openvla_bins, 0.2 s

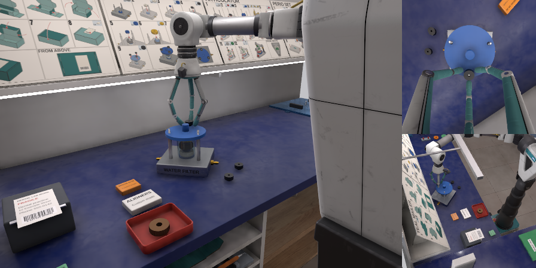R -38 -42 894, 2 94 35, -78 -21 59, 34, tips 0 -24 200, 21 12 200, -20 12 200. Base. Camera 408, -2 -94 -35

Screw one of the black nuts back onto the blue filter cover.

128 128 128 128 131 129 34 128 132 128 124 126 128 132 126 128 128 128 128
